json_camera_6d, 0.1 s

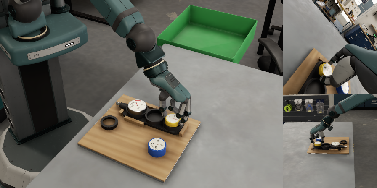R 87 65 998, -7 83 55, 82 36 -44, 23, tips 15 21 124, 15 72 125, 7 44 64. Camera 726, 0 -78 -63
{"arm": {"position": [0.087, 0.065, 0.998], "rotation": [0.565, -0.419, 0.710, 0.822, 0.356, -0.444], "gripper": 0.023, "thumb": [0.015, 0.021, 0.124], "index": [0.015, 0.072, 0.125], "middle": [0.007, 0.044, 0.064]}}

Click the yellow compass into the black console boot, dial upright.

{"arm": {"position": [0.086, 0.068, 0.999], "rotation": [0.565, -0.420, 0.710, 0.822, 0.358, -0.442], "gripper": 0.008, "thumb": [0.015, 0.022, 0.124], "index": [0.015, 0.071, 0.125], "middle": [0.007, 0.044, 0.065]}}
